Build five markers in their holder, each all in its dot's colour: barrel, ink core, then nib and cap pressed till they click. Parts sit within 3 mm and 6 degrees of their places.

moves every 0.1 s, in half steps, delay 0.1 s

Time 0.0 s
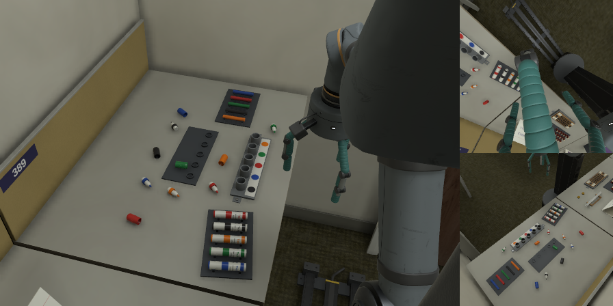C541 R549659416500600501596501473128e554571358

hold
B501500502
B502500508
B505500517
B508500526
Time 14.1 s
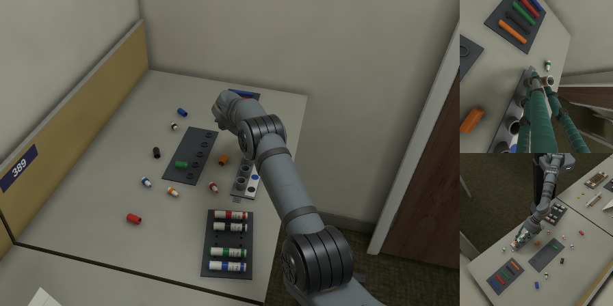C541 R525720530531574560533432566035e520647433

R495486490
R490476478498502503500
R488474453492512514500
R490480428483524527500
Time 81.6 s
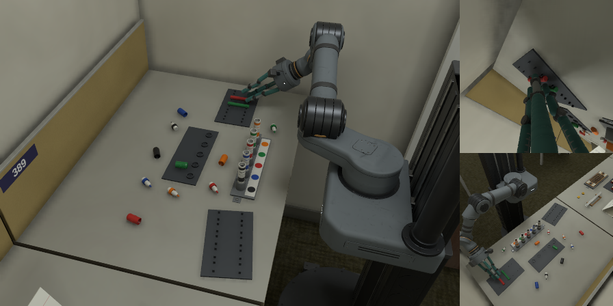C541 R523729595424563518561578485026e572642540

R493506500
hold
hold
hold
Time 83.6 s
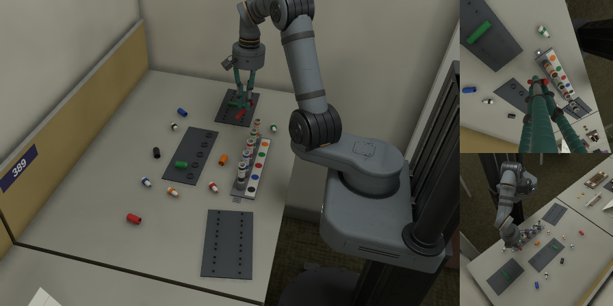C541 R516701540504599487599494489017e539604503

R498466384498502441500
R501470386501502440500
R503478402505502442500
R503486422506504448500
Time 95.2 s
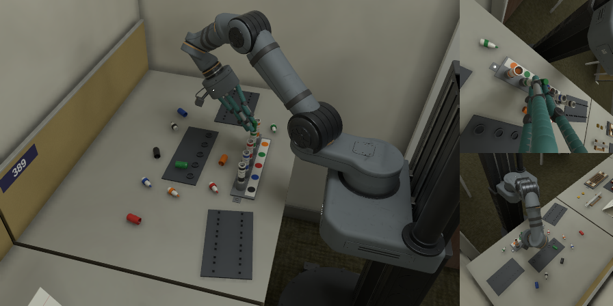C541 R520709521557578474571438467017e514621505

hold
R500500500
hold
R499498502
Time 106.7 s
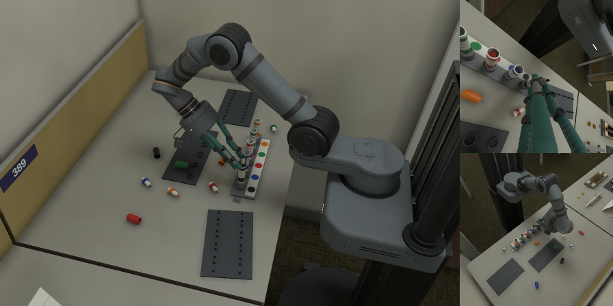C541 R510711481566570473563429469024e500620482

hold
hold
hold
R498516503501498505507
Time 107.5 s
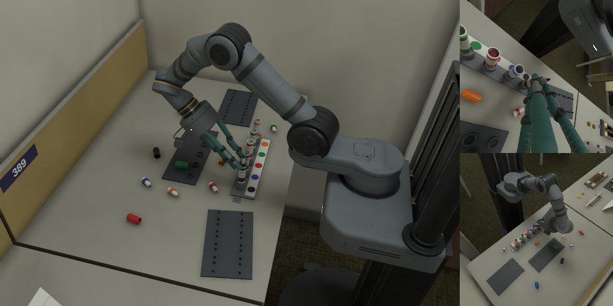C541 R510711481565571473564429470029e501619482

hold
R498496503
R487488506
R474480512498496503500
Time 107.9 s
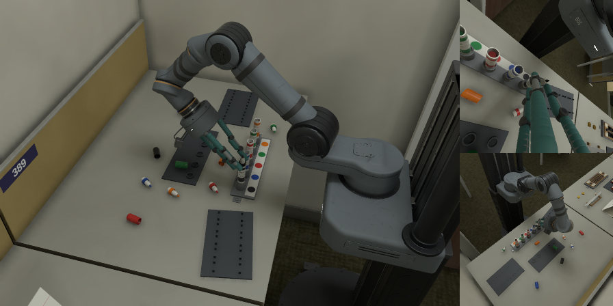C541 R510711481565571473564430469035e501619482

R461484518490478513500
R449494523481458524500
R436504529477444530500
R426512533473438533500
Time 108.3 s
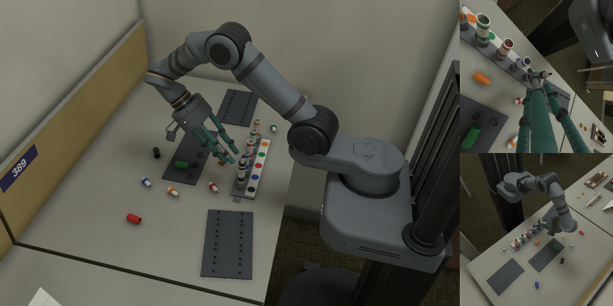C541 R502707485562575478574435485035e501619481

R423516535473434533500
R422518537475432534500
R421518538476430532500
R422516540477430530500
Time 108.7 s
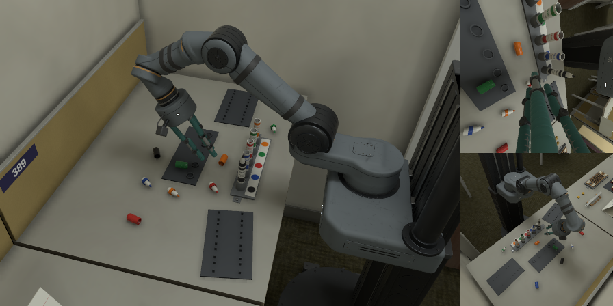C541 R486710492550586490583456535035e499621480

R422518540479430531500
R423518542480430533500
R423518542484428530500
R422518544485426528500
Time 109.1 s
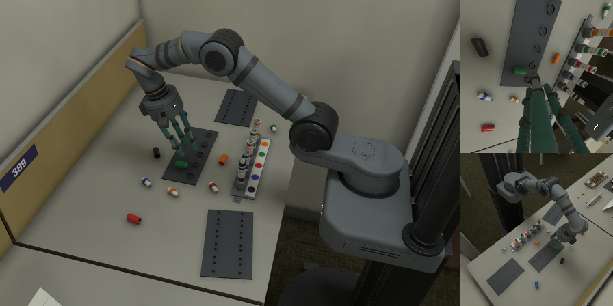C541 R469714500532595498559482579035e498624483

R423520542487426529500
R426520544489428530500
R434520540491430527500
R447522533493436524500
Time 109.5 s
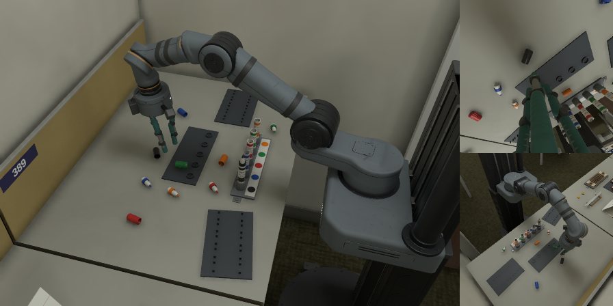C541 R453717510512599501511498599035e497628488

R466518521497458517500
R487512511498480511500
R497506501
hold
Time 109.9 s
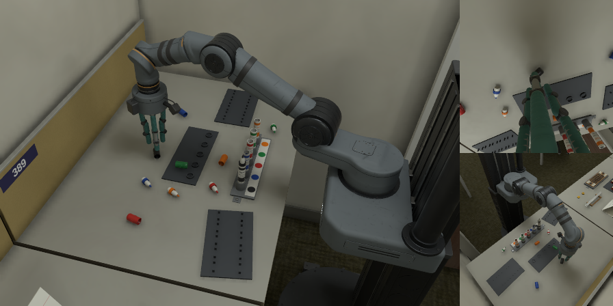C541 R446721514500600500478500598035e498630492

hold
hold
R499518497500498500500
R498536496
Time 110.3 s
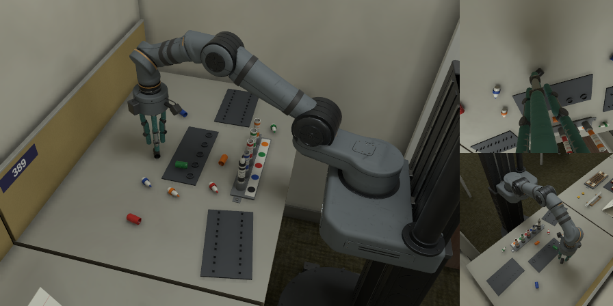C541 R446721515499600500478500598035e498630492

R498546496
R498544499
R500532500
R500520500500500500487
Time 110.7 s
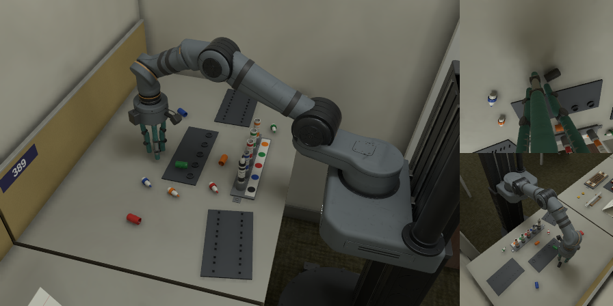C541 R445731514500600500477500597035e496634492

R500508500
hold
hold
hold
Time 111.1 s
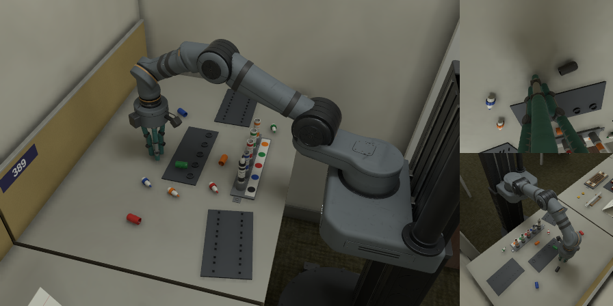C541 R445732514500600500477500597022e496635493

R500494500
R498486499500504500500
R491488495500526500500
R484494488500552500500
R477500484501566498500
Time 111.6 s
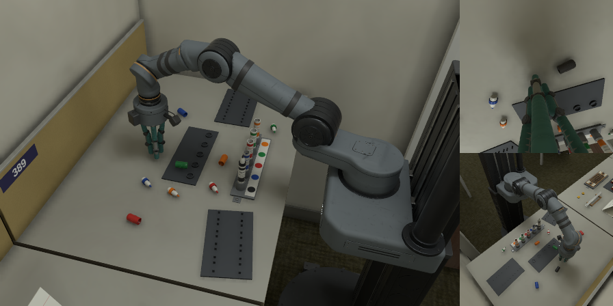C541 R445730514500600500485500599022e496635492

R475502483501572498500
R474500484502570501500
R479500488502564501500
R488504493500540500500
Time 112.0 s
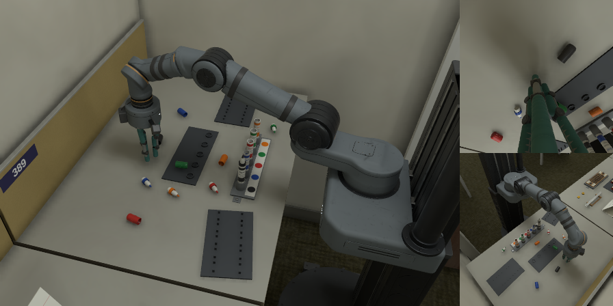C541 R440730510500600500535500594022e492640489

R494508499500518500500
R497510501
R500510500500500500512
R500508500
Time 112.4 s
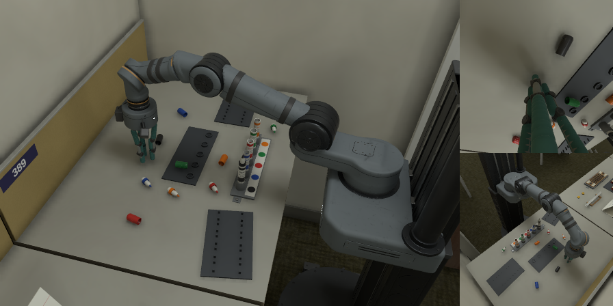C541 R438731509500600500552500585022e491642488

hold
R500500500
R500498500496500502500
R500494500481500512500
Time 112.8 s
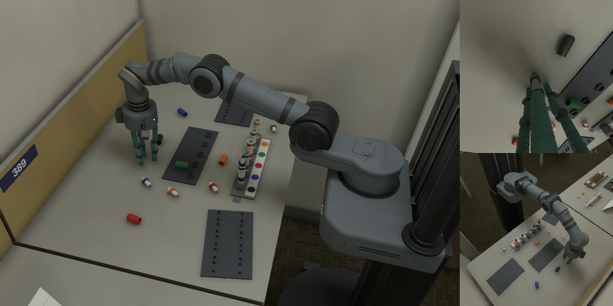C541 R438732509500600500552500585034e491643488

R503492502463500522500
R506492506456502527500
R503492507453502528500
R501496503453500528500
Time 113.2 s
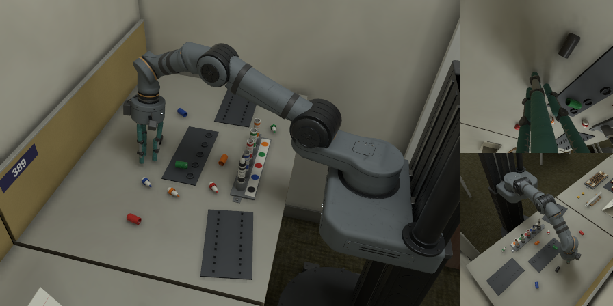C541 R439731509488597479551524582034e497640498

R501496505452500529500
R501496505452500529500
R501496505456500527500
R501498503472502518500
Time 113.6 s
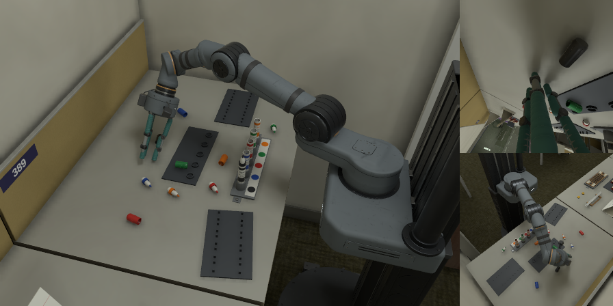C541 R439730510469580449542560568034e505649514

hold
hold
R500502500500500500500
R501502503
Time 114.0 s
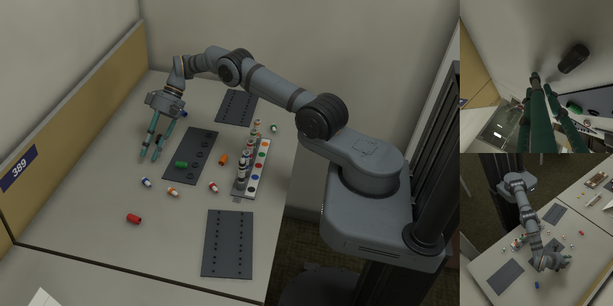C541 R439730511463571440537571560034e508655519

hold
R502498501
R505488510
R511478521503498499500
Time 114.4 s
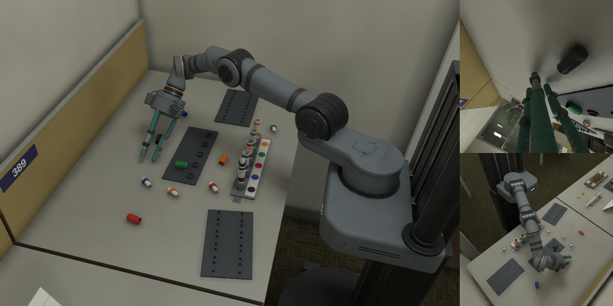C541 R439730511463571440537571560034e508655519

R512476526516492496500
R509480524533484492500
R507484523545480487500
R507486527549478485500
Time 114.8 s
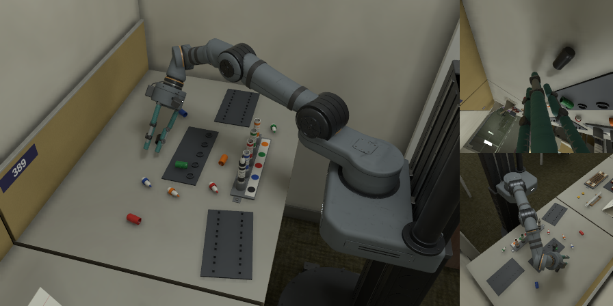C541 R442725516468579447535562570034e508650519

R508486533552476484500
R506486532552476484500
R507486530550476483500
R507488530548476482500
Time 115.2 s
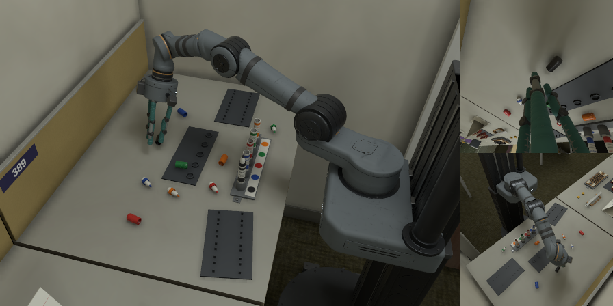C541 R443722523484595475527529592034e503640509

R507492530546476481500
R506494525542478481500
R502498513529486487500
R500502504515494495500
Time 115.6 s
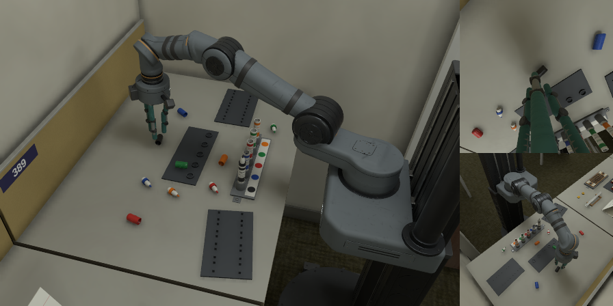C541 R445720529499600506512494599034e498637498

R502504504
hold
hold
hold
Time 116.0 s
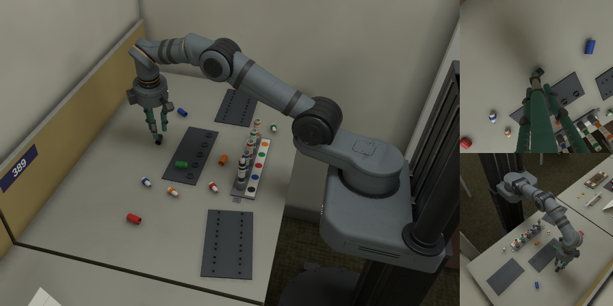C541 R445721529501599512509488599034e497636496

hold
R499522502
R498542503500498500500
R499548506
R500544507
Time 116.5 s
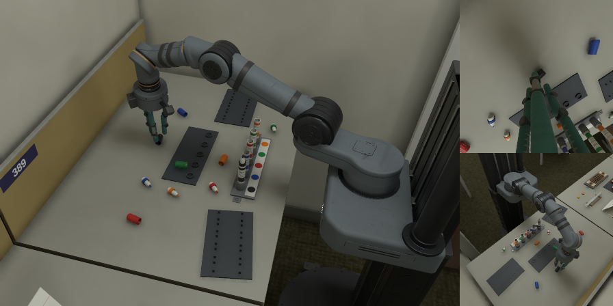C541 R445725529501599512508488599034e496638496

R500532504500500500500
R499518502500500500488
R500508500
hold
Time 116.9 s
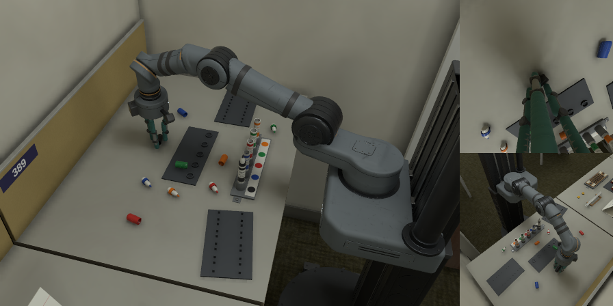C541 R445732530501599512508488599034e495643497

hold
hold
hold
hold
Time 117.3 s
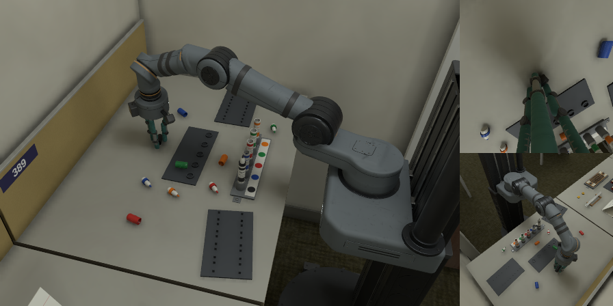C541 R445732530501599512508488599027e495643497

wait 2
R500500500500500500506
R500498500
R500492500
R501486498500504500500
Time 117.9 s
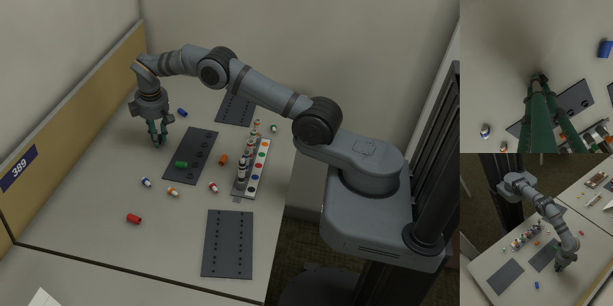C541 R445732530501599512508488599026e495643497

R507490492500526500500
R512496484498552499500
R515500479500566500500
R516502477501562498500
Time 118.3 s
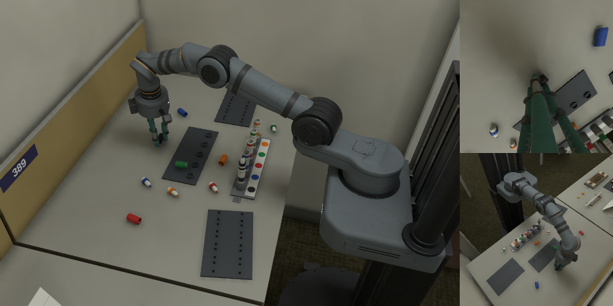C541 R446730529503599511527488596026e495641496

R513504487501542498500
R506506494500520500500
R501510498
R500510500500500500510
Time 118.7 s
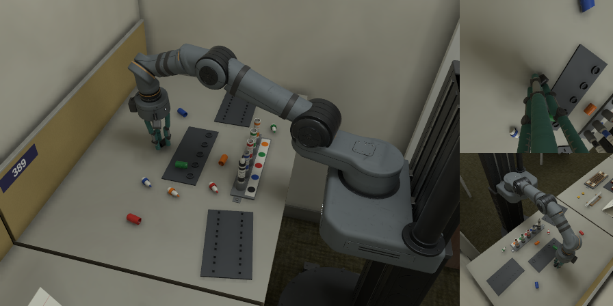C541 R448731526507599510556488582026e494641494

R500508500500500500508
hold
hold
R500500500497498501500
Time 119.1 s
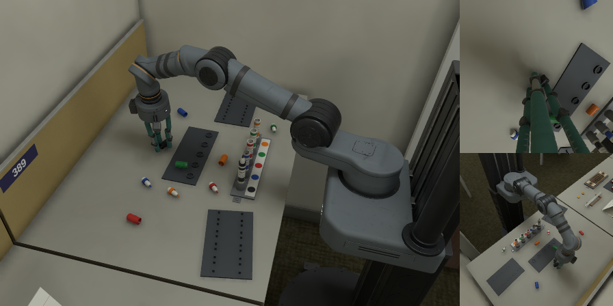C541 R448733526507599510557488582034e494641495

R500496500484498511500
R502492501469500521500
R505490508460502527500
R503494507457500528500
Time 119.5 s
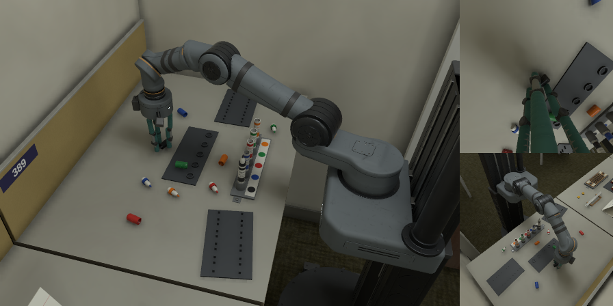C541 R448732526500600499557501582034e498639500

R501496503457500528500
R502498501456500530500
R502496504458502531500
R501496505459502529500
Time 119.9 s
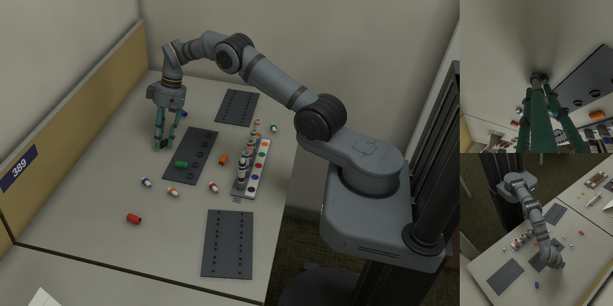C541 R449731526480593469553537577034e507641515

R500498504457500528500
R500498504460500527500
R502498504474500519500
hold
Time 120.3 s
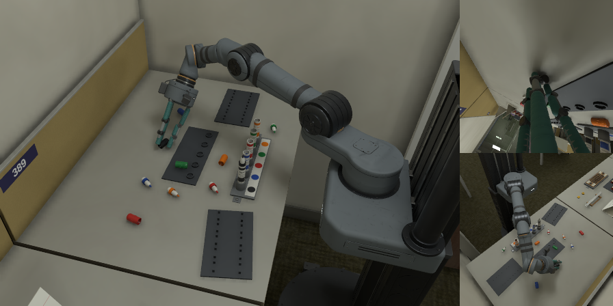C541 R450731528463574445542567561034e516657528

hold
R498502499
hold
hold
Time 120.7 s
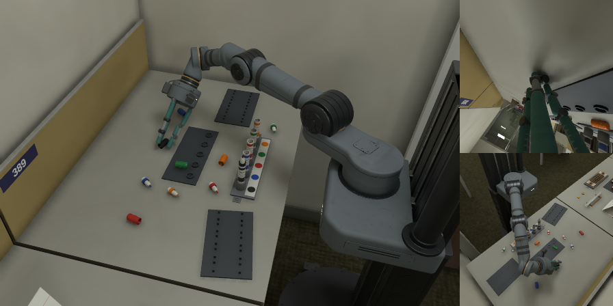C541 R450730528460571442540571558034e517660529

R499502502500498500500
R500504504500496500488
R501504503500496500500
hold
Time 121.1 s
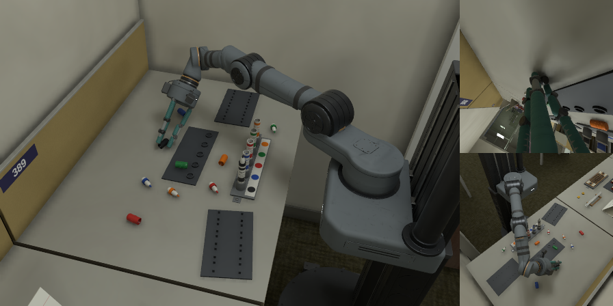C541 R450731528461571441539571559033e517665529

hold
hold
hold
R500500500500500500506
R500492500499500497500e500514496
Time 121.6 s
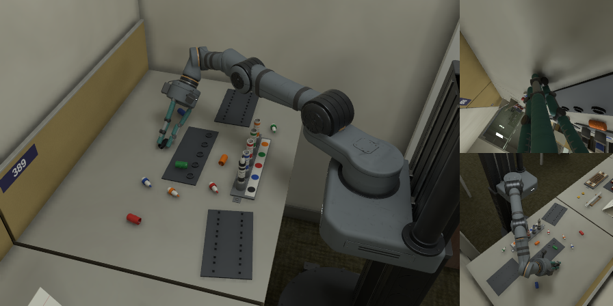C541 R450731528461571441538571559026e518667529

R502482501500502493500e497512493
R511472490502508473500e479470485
R523466477503514453500
R538464464504518444500
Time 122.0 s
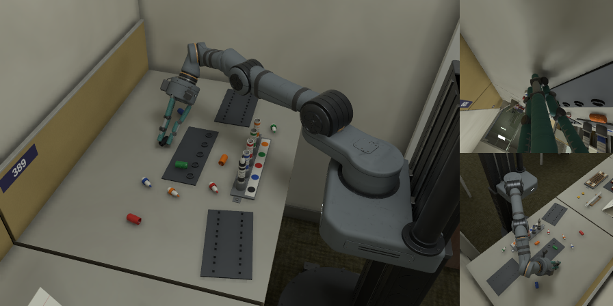C541 R451727528466574442546567558026e516666528

R548466459505518442500
R559460449508520440500e475404448
R568458441513522436500
R577456434518524436500
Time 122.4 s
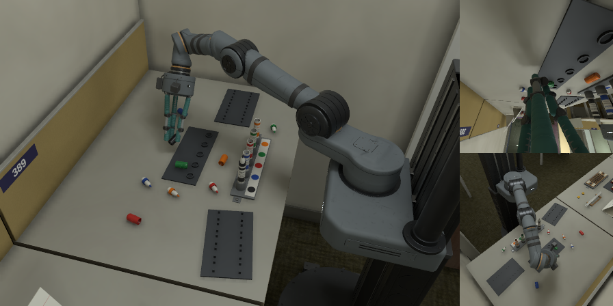C541 R459720520490585448577540550026e510646520

R580454434519524437500
R585456432524526437500
R589456430527526439500
R592456429528526442500
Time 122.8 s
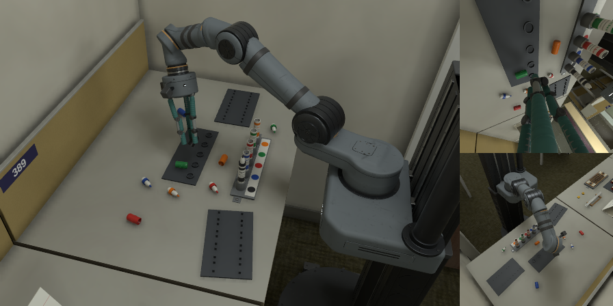C541 R476711506520589459593495535026e507627504

R595456429531528444500
R595456431534526444500
R595458431537526447500
R586464440537524450500
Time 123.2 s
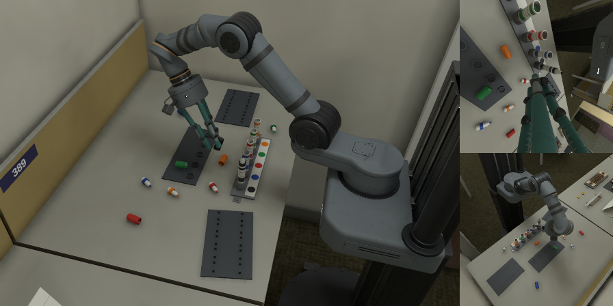C541 R495701491548583472588453510026e507615488

R569474451536522456500
R541490471525514471500
R516502489511506486500
hold
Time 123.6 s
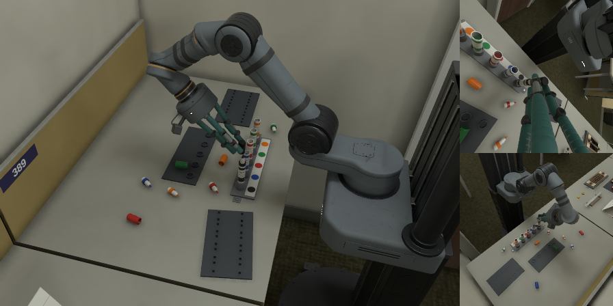C541 R509696481567572482570431483026e506611477

hold
hold
hold
R500504500503500499490
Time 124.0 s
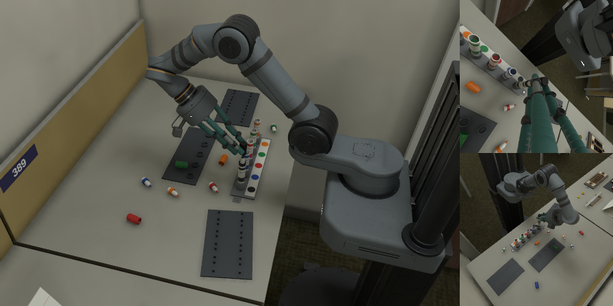C541 R510697481568571482568429482026e505612477

R499510497504500500500
R499520497504500500500
R501528498
R500530500
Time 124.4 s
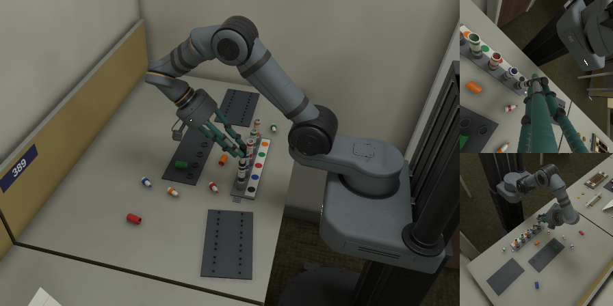C541 R509700480568571484568430480025e504613476

R500526500
R500522500
R500518500
R499516502
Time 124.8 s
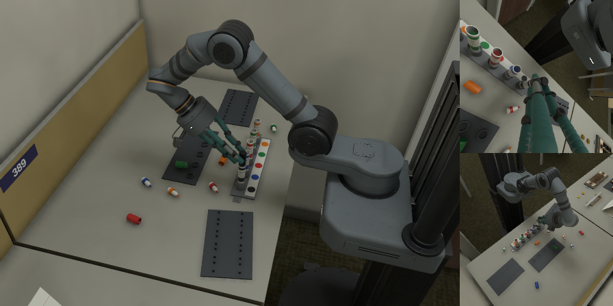C541 R510705480569571483568429480025e502615477

R499518502
R499518502
hold
hold
